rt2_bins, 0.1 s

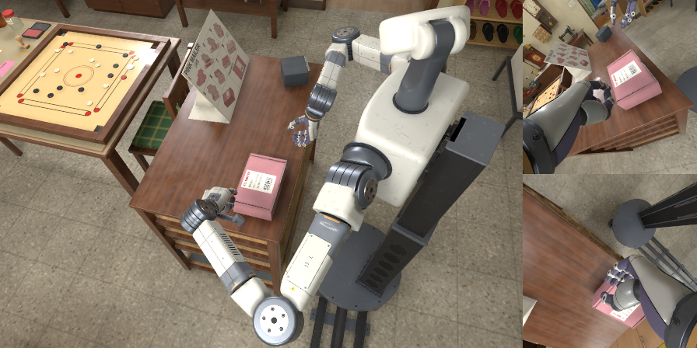R 384 -19 999, 74 27 -61, -58 -21 -79, 21, tips 15 29 124, 21 65 125, 4 65 125, -12 65 121, -27 67 109. L 392 356 986, 3 -7 -100, -41 91 -7, 0, tips 33 -78 95, 29 -110 122, 5 -40 64, -10 -37 59, -22 -38 54. Base. Camera -39 652 1965, 36 -40 -84, -81 -59 -7

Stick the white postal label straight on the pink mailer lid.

0 128 128 128 128 128 128 200 128 128 128 128 128 128 128 128 128 128 128 128 128 128 128 129 132 130 128 128 129 255 128 128 128 128 128 128 128 128 128 128 128 128 128 128 128 128 128 128
